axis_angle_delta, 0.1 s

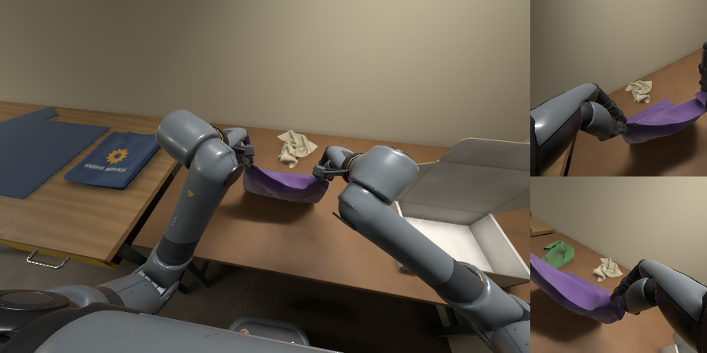R 489 -85 236, 17 21 -96, 99 -3 17, 0, tips 15 43 124, 24 49 124, 6 51 125, -13 48 121. L 483 113 268, 16 -21 -96, -99 -3 -15, 0, tips 17 -37 125, 24 -51 125, 6 -51 126, -13 -47 121. Base. Head 9 49. Camera 128 12 624, 65 10 -75, 15 -99 0

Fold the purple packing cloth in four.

right position: -2.0 0.0 -1.5; rotation: 0.09 1.00 0.00 2.1; thumb: 0.6 2.9 -1.4; index: -0.1 -1.7 -0.8; middle: 0.0 -1.0 -0.5; ring: 0.0 0.0 0.0
left position: -2.0 0.0 -1.4; rotation: 0.16 0.94 -0.30 1.7; gripper: 0.1; thumb: 0.3 -3.3 -1.5; index: -0.1 1.8 -0.8; middle: 0.0 1.1 -0.6; ring: 0.0 0.0 0.0
